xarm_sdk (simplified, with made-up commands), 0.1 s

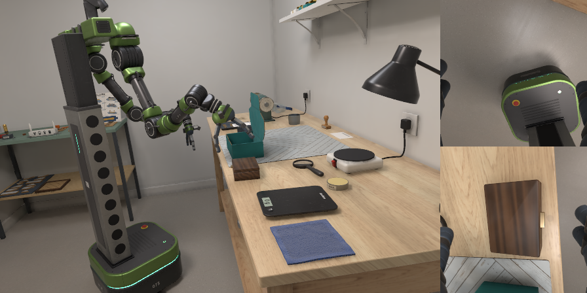R 176 -838 1003, 6 -37 -93, -76 59 -28, 125, tips 0 -73 146, 12 69 147, -12 69 147. L 554 23 757, 2 -1 -100, -39 -92 0, 126, tips 0 75 145, 12 -74 147, -12 -74 147. Base. Camera -604 -1694 1323, 61 74 -28, 75 -66 -10
right.set_servo_cartesian([175.8, -838.5, 1002.9, -162.9, -14.2, -132.2])
right.set_gripper_position(845)
right.move_thumb(0.0, -73.0, 146.1)
right.move_index(11.5, 69.4, 147.3)
right.move_middle(-11.5, 69.5, 147.1)
left.set_servo_cartesian([554.3, 22.8, 757.3, -179.9, -1.0, -22.7])
left.set_gripper_position(850)
left.move_thumb(0.0, 75.1, 145.4)
left.move_index(11.5, -74.1, 146.5)
left.move_middle(-11.5, -74.1, 146.5)
base.move(0.0, 0.0, 0.0)

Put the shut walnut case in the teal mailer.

right.set_gripper_position(850)
right.move_thumb(0.0, -75.4, 145.4)
right.move_index(11.5, 74.1, 146.3)
right.move_middle(-11.5, 74.2, 146.1)
left.set_servo_cartesian([554.4, 22.9, 757.3, -179.9, -1.0, -22.7])
base.move(-0.1, -0.1, 0.0)
